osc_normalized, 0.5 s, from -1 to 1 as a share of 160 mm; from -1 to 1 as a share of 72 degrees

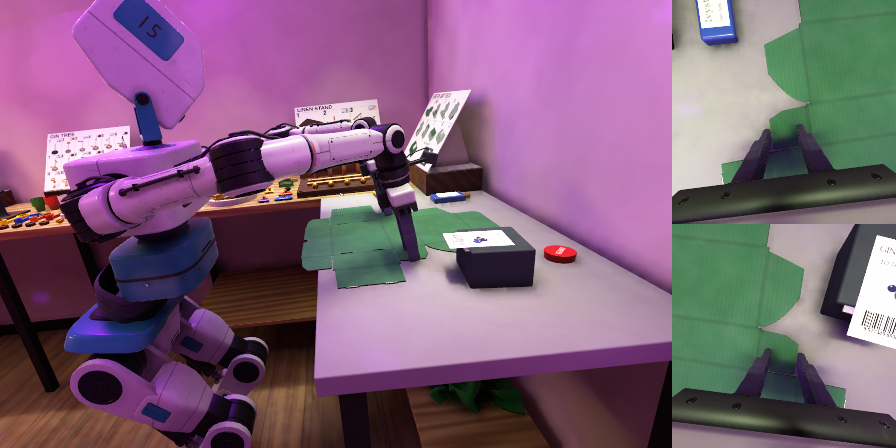R 644 -146 836, 18 7 -98, -2 -100 -7, 45. L 650 176 836, 19 -8 -98, -2 -100 8, 46. Base. Camera 466 -877 1170, 2 95 -32, 99 -5 -10

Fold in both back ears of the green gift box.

[-0.333, -0.053, -0.011, 0.000, 0.114, 0.007, 0.32, -0.330, -0.053, -0.011, 0.005, 0.120, -0.009, 0.31, 0.000, 0.000, 0.000]
